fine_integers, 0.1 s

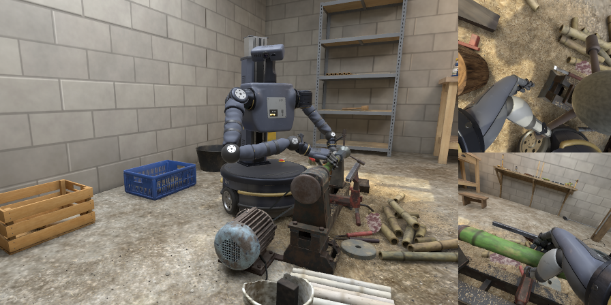R 416 117 344, 5 56 -83, 78 50 38, 40, tips 15 16 124, 22 71 126, 5 70 126, -11 70 122, -28 91 109. L 92 484 244, 41 -77 -49, -20 -61 77, 96, tips 16 11 123, 21 -105 125, 4 -105 125, -13 -106 122, -28 -102 103. Base. Camera 1443 -948 679, -88 43 -19, 44 90 0
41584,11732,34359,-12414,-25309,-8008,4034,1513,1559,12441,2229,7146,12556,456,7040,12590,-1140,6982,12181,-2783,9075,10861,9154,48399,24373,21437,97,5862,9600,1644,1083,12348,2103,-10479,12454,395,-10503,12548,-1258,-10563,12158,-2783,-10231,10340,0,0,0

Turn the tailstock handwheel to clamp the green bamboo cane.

41589,11540,34744,-12437,-25318,-7990,6582,1517,436,12439,2131,8684,12556,456,8690,12587,-1190,8531,12182,-2778,10283,10353,8919,51971,25741,21430,-467,5514,7706,1651,-1105,12727,2108,-10486,12479,396,-10454,12528,-1256,-10592,12153,-2808,-10389,10306,-9,0,5
